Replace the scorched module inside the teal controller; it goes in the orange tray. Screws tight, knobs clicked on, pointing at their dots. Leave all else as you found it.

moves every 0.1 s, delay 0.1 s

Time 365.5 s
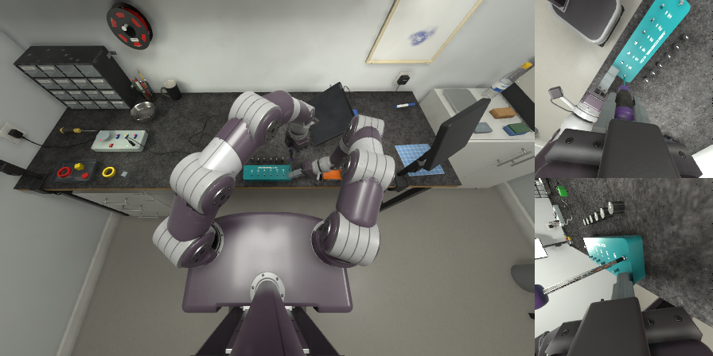C564 R528705352419558498558581501000e572604338 L530667361500600500457500590029e495569317 E500564

L499497501500545500500
L499499501500553500500
L500500501500556500500
L500500500500555500500
L500499500500555500500
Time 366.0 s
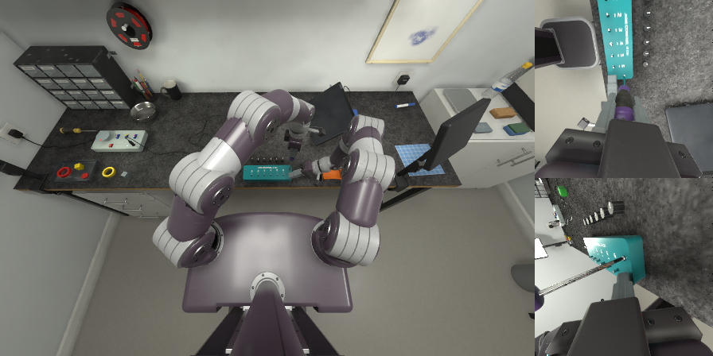C564 R528705352419558498558581501000e572604338 L530666361500600500544500590029e495569317 E500564

L500499501500555500500
L500500501500555500500
L500500500500554500500
L500500500500555500500
L500500500500556500500
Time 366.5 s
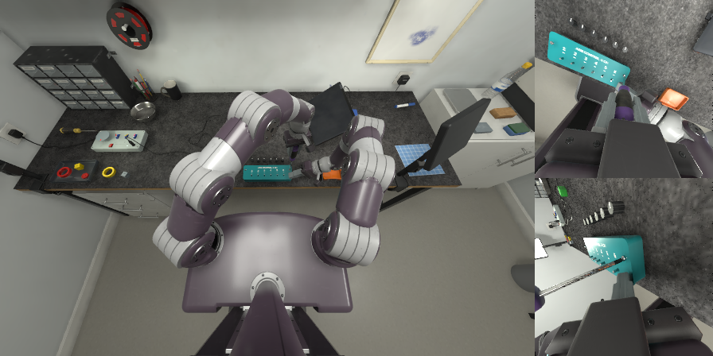C564 R528705352419558498558581501000e572604338 L530666362500600500600500506029e495569317 E500564

L500500500500556500500
L500499500501556500500
L500499500501555500500
L500499500500555501500
L500500500500555501500
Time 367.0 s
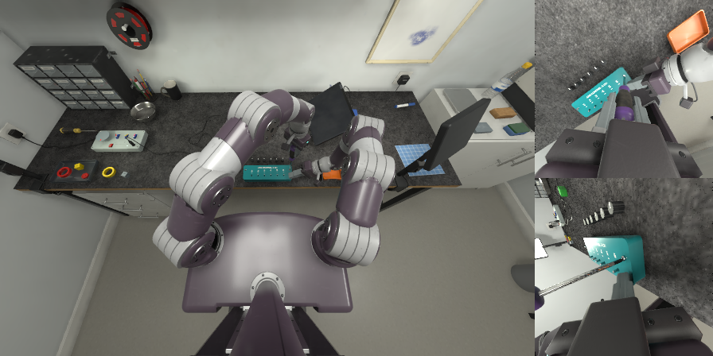C564 R528705352419558498558581502000e572604338 L531666362500600500552500415029e495570317 E500564

L500500500501555500500
L500499499501555500500
L500499499500555500500
L500500499500555500500
L499500500500556500500
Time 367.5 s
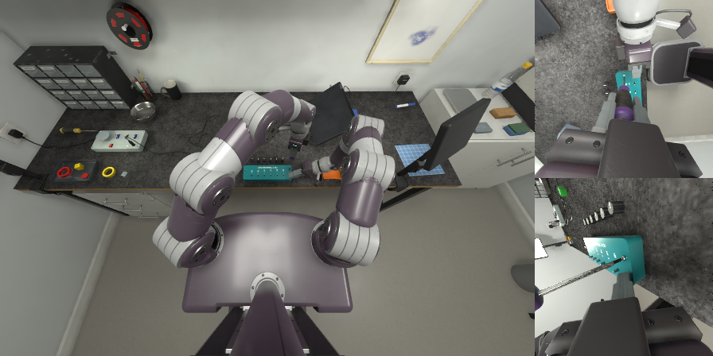C564 R528705352419558498558581502000e572604338 L531666361500600500451500413029e495569317 E500564

L499500500500552500500
L499503500500531500500
L500506500501507500500
L499505500500478500500
L499504500500455500500
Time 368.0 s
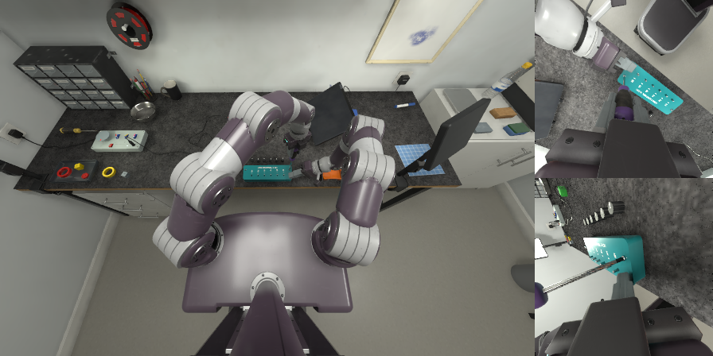C564 R528705352419558498558581502000e572604338 L531667361500600500413500451029e495570318 E500564

L499504500500445500500
L499504501500443500500
L499504501499443500500
L499504501499443500500
L499504500499443500500
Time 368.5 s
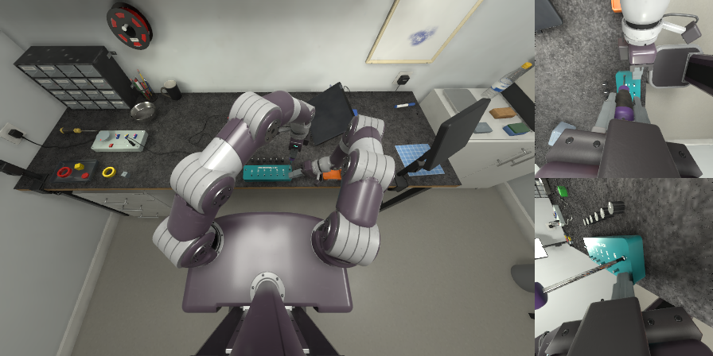C564 R528705352419558498558581502000e572604338 L531667362500600500498500400029e495570318 E500564

L498504500500443500500
L498504500500443499500
L498504500499444499500
L499504500499443499500
L499504500499443500500
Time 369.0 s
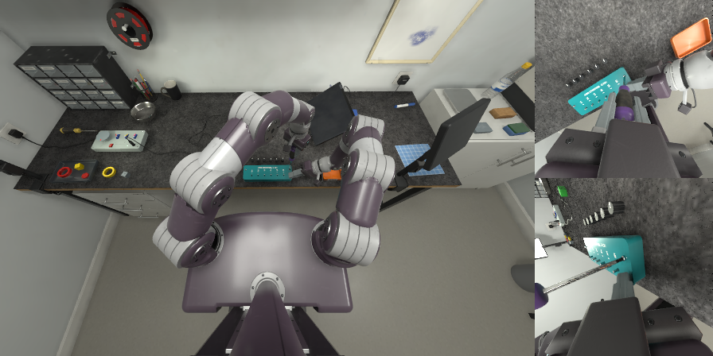C564 R528705352419558498558581502000e572604338 L531667362500600501587500451029e495570318 E500564

L499504499499443500500
L499504499500443499500
L499504499500443499500
L499504499499444499500
L500504500499443499500
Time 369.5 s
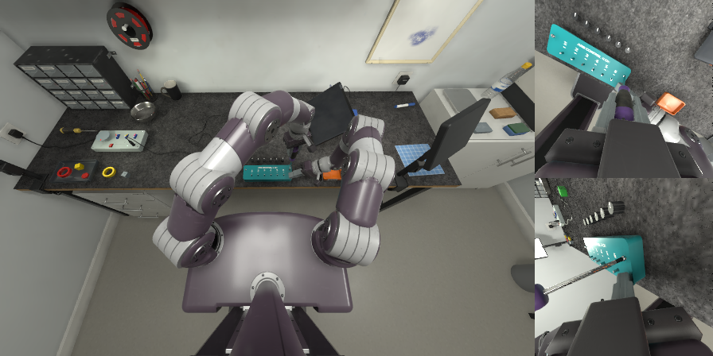C564 R528705352419558498558581502000e572604339 L530667362500600500584500554029e495570318 E500564

L500504499500442499500
L500504499500444499500
L500504500500444499500
L500504500500443499500
L500504500500447499500
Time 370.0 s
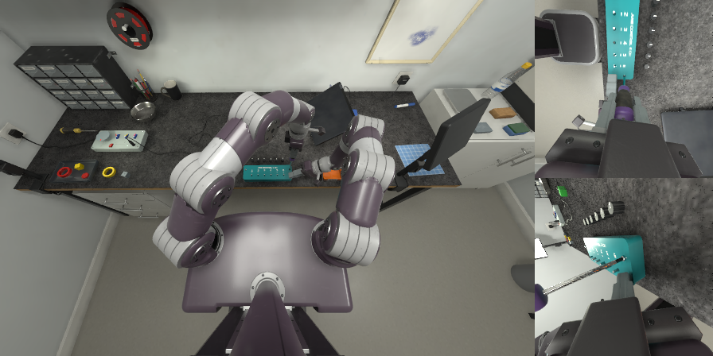C564 R528705352419558498558581502000e572604339 L530667361500600500493500600029e495570318 E500564

L500504500500467499500
L500504500500488500500
hold
hold
L499500500501502499500
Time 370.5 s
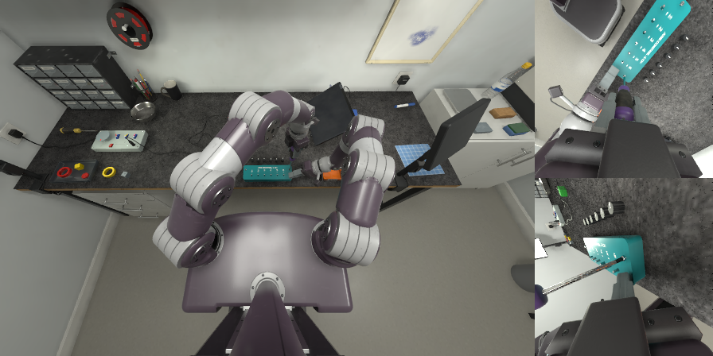C564 R528705352419558498558581502000e572604338 L530667361500600500454500589029e495570318 E500564

L499497500501507499500
L499496501500526500500
L500497501500545501500
L500499501500553500500
L499500501500555500500
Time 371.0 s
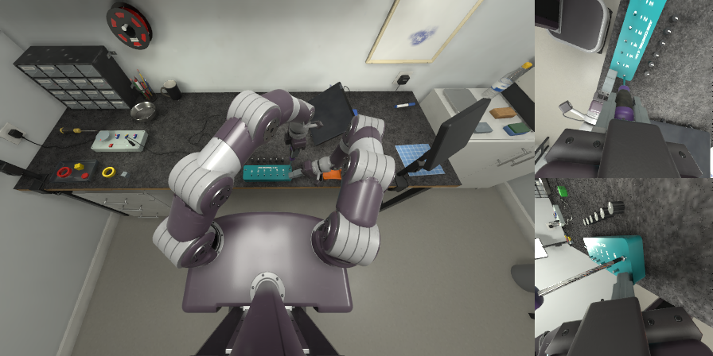C564 R528705352419558498558581501000e572604338 L530666361500600500502500600029e495569317 E500564

L499500501500556500500
L500500500500555500500
L500499500500555500500
L500499500500556500500
L500500501500556500500
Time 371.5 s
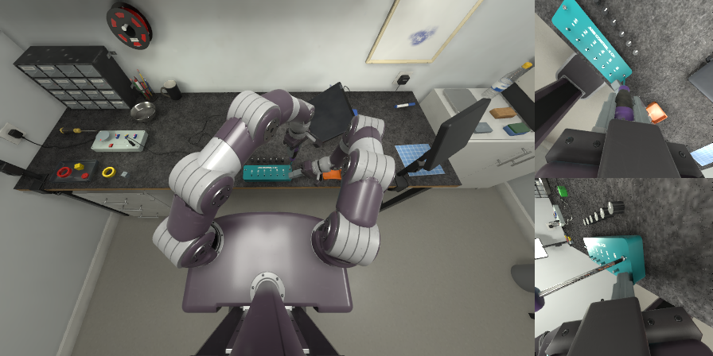C564 R528705352419558498558581501000e572604338 L530666361500600500589500546029e494569317 E500564

L500500501500555501500
L500500500501555500500
L500500500501556500500
L500499500500556500500
L500499500500555501500
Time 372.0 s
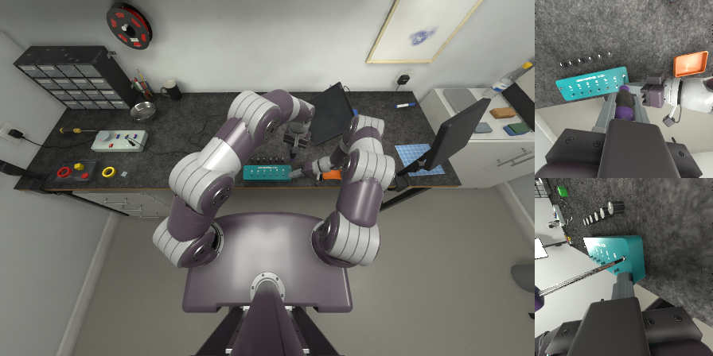C564 R528705352419558498558581502000e572604338 L531666362500600500583500444029e495569317 E500564

L500500500501555501500
L500500499500555500500
L500499499500555500500
L500499500500555500500
L500500500500556500500
